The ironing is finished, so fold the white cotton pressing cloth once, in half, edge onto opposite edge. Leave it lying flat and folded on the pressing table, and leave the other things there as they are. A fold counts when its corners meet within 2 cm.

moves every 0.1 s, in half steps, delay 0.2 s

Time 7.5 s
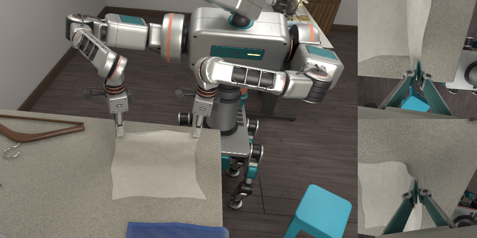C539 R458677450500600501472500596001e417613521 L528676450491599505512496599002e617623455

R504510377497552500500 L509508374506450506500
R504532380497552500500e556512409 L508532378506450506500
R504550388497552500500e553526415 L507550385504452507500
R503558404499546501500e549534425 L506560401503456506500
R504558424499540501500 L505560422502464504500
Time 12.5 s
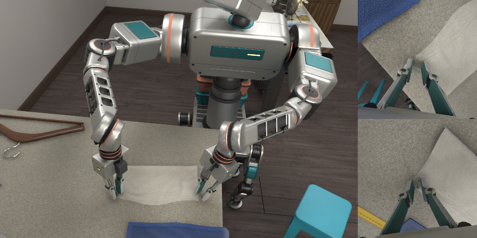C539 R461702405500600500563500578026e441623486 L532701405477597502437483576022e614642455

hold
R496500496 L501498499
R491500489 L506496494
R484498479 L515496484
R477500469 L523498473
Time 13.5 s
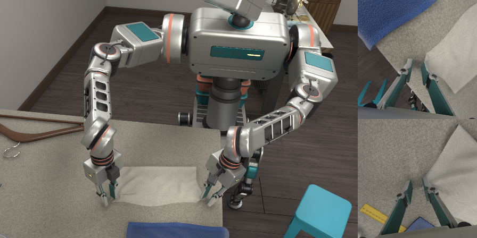C539 R455701398500600501563499578030e447625481 L537700399476597502437483576026e614640455

R497484497
hold
hold
hold
L500498500
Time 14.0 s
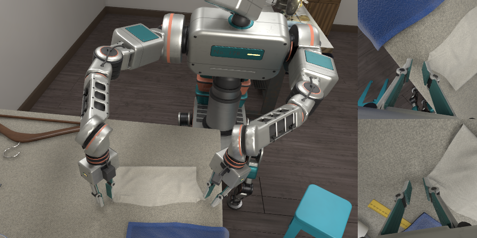C539 R454699397500600500563500578030e448626480 L538697398477597502437483576026e614638455

hold
hold
L485502505494500497500
L469504509487500496500
L451508514481500493500
L447510516477498492500
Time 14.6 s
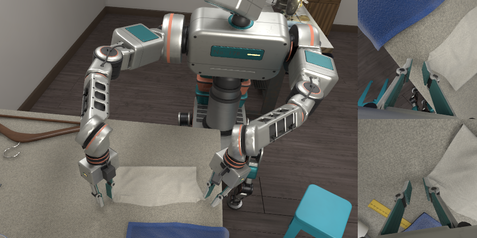C539 R454698397500600500563500578030e448626480 L538697398477597501437484576026e613638455

L454512514479498491500
L466510509481500493500
L482514505487500496500
L492516503
L496520502
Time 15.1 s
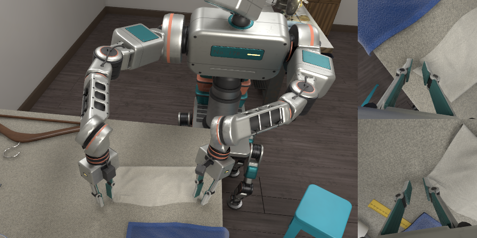C539 R454698397500600500563500578030e448626480 L529699400482598487436499577026e609639457

L499516501
L500510500
hold
hold
hold
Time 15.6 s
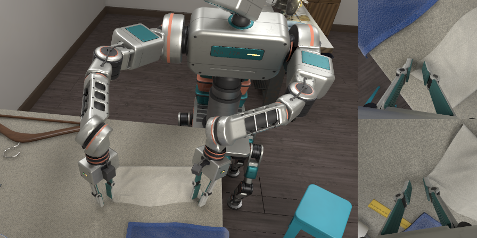C539 R454698397500600500563500578030e448626480 L528702400483597486436500577026e610640457

L503500497
L505498491
L510496487
L511492486
L510492487
L512494487
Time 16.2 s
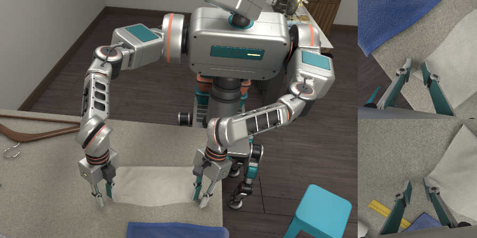C539 R454698397500600500563500578030e448626480 L530702399483597486436500577026e610640457

L512498487
L514502485
L511506486
L510510487
L507510490
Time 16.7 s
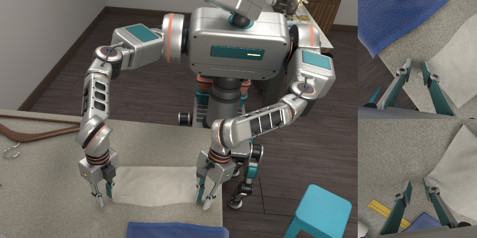C539 R454698397500600500563500578030e448626480 L532701396482597486436500577026e610640456

hold
L503498497
L499488501e496500499
L494474506
L490462513
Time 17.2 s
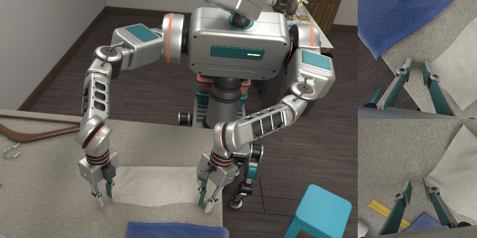C539 R454698397500600500563500578030e448626480 L533701395483597486436500577026e610640456

L490468513
L495480509
hold
hold
hold
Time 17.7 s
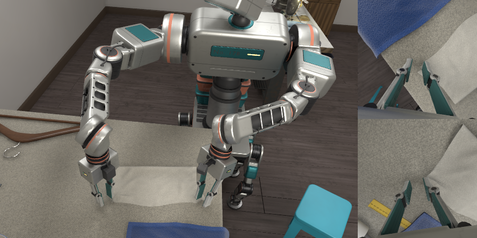C539 R454698397500600500563500578030e447626480 L532697397483597486436500577026e610638456

L500498500
hold
hold
R511498497497500497500 L494498500499488499500
R525494494494500494500 L489496500497474500500
R541492492491500492500 L482494502494462500500
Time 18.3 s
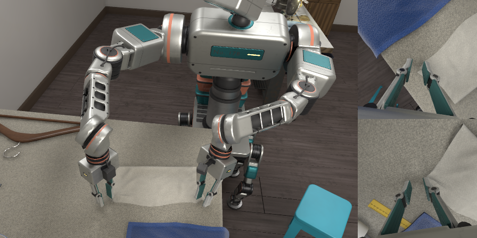C539 R454698397500600500563500578030e447626480 L531697397483597486436500577026e610638456

R548492490491500489500e493490507 L480496503494456503500
R551496490491500489500 L479500502494452503500
R548500490491500489500 L482504502493450504500
R544504492491500489500 L482508502493450504500
R539508493490500488500 L483512503492450506500
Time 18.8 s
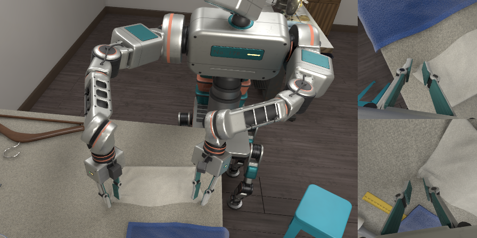C539 R462697395506600495563500578030e446625481 L528696397486597479419501558026e606638458

R531510496491500489500e485502510 L487512502492454506500
R523512497493500490500e486500509 L490514502492460506500e492502503
R514516497496500493500e493498507 L494518500494474503500
R507522498e496502504 L497524500
R503524500e500502500 L497524500
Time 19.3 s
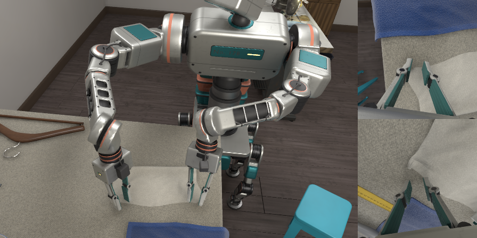C539 R468699394512599489563501578030e444625483 L526698398491595471405500530026e604639459

R500522500e501500499 L500522500
Re501498499 L500514500
hold
R500506500
L500504500
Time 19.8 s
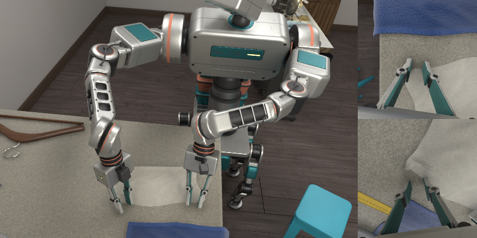C539 R469702394514598489563500578030e444625483 L525702398492595470404500527026e604641459

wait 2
R501504501 L503504503
R503504503 L504502504
R506504506 L509502508
R509504508 L510502510
R510504510 L512502511
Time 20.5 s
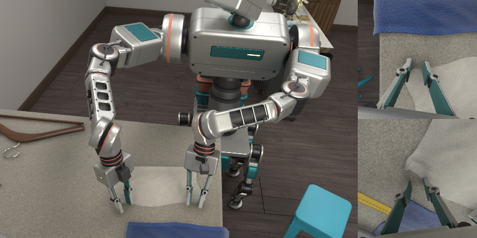C539 R469702394514598489563500578029e444625483 L526702398491595470404500527026e605641458

R510502510 L513502510
R507500507 L509498508
R504492504 L504492504
R501476501 L503474500
R500458500 L500458500500500500500
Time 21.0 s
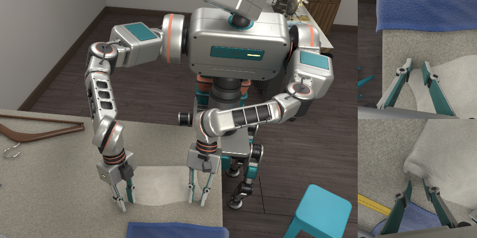C539 R471702396514598489563500578030e443625484 L527702400492595470404500527026e608641457

R500458500 L501458501
hold
hold
hold
hold
